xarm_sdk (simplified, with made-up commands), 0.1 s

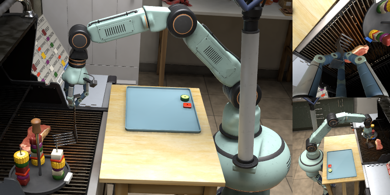R 535 298 1086, 8 7 -99, 75 65 11, 0, tips 0 -10 146, 6 4 146, -6 4 146. Base. Camera -138 1460 1832, 28 -83 -47, -94 -35 6
arm.set_servo_cartesian([534.5, 298.4, 1085.6, 173.6, -0.1, 130.6])
arm.set_gripper_position(0)
arm.move_thumb(0.0, -9.9, 146.1)
arm.move_index(5.9, 3.7, 146.2)
arm.move_middle(-5.8, 3.5, 146.3)
base.move(0.0, 0.0, 0.0)

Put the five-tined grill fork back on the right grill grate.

arm.set_servo_cartesian([534.6, 298.5, 1086.6, 173.5, -0.1, 130.6])
arm.move_thumb(0.0, -1.2, 141.8)
arm.move_index(-5.7, -3.2, 139.0)
arm.move_middle(5.2, -3.2, 139.3)
base.move(0.1, 0.0, 0.0)
